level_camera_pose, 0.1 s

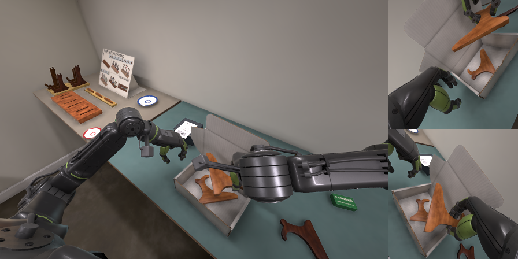R 117 398 228, 1 100 -2, 25 1 97, 21, tips 15 30 124, 24 66 125, 7 65 125, -10 43 55, -22 42 51. L -73 451 354, 0 100 0, -90 0 -43, 34, tips 14 -22 124, 24 -71 126, 7 -71 125, -10 -40 66, -22 -39 59. Base. Camera 591, 0 66 75, 100 0 0
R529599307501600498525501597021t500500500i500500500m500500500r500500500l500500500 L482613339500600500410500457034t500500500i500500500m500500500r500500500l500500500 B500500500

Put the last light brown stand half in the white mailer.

R527611312501600499529501596006t501516495i499492498m499492497 L482613338500600500410500457034i500499500
